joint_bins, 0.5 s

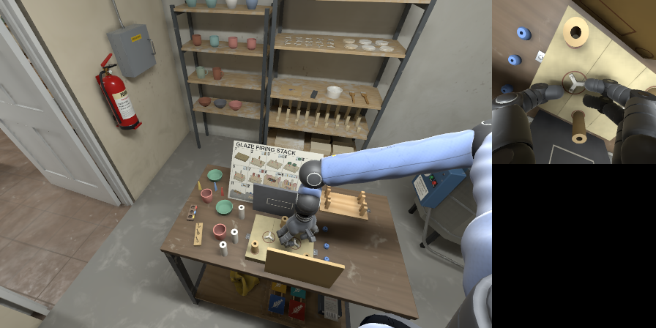R joints 75 59 -109 123 -67 -25 61, 512 -335 66, 1 -2 -100, 0 100 -2, 31, tips 0 -28 158, 15 26 160, -15 26 160. Torso joints 904. Base. Camera 136 -29 905, 71 -18 -68, -25 -97 0

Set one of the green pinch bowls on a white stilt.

128 128 128 129 127 128 129 56 128 125 131 128 131 131 128 131 131 128 128 128 128
